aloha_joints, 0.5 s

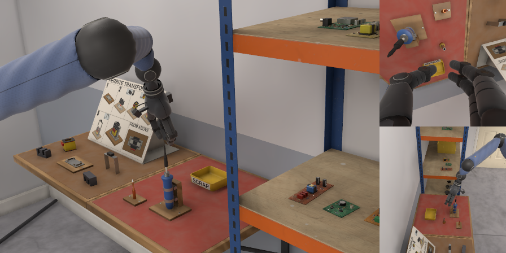R joints 122 49 -117 119 -59 7 74, 746 -197 221, 27 24 -93, 2 97 26, 27, tips 0 -25 177, 15 24 178, -15 24 178. Torso joints 583. Base. Camera 91 -1566 800, 45 83 -34, 86 -50 -7
[2.130, 0.850, -2.034, 2.073, -1.035, 0.125, 1.296, 0.18, 0.000, -0.025, 0.177, 0.015, 0.024, 0.178, -0.015, 0.024, 0.178, 0.583, 0.000, 0.000, 0.000]

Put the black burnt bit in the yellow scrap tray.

[2.288, 0.925, -2.002, 2.098, -1.220, 0.256, 1.482, 0.18, 0.000, -0.026, 0.176, 0.015, 0.025, 0.179, -0.015, 0.024, 0.178, 0.582, 0.000, 0.000, 0.000]
